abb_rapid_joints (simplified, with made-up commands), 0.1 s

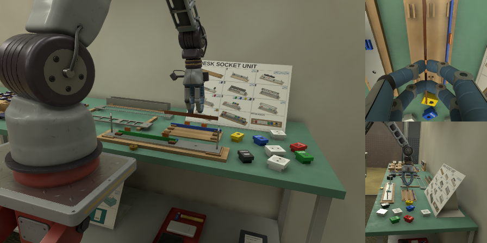R joints 17 28 114 -10 37 -9, 768 -170 103, 0 -10 -99, 100 0 0, 0, tips 18 -6 145, 18 6 146, -18 4 145, -18 -5 145. Torso joints 392. Base. Camera -65 -368 322, 91 27 -30, 30 -95 4
MoveAbsJ [16.7,28.5,113.6,-9.7,36.5,-9.0], v10, fine, tool0;
g_MoveTo 0.0;
Set_thumb [18.5,-5.9,145.5];
Set_index [18.4,6.1,146.1];
Set_middle [-18.4,4.1,145.3];
Set_ring [-18.4,-4.9,145.0];
Set_torso [391.5];
Set_base [0.0,0.0,0.0];

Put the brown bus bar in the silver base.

MoveAbsJ [14.6,20.0,120.0,-9.2,38.9,-7.4], v400, fine, tool0;
Set_thumb [18.5,23.1,125.7];
Set_index [18.4,-35.6,112.1];
Set_middle [-18.4,-35.8,113.4];
Set_ring [-18.4,34.3,113.4];
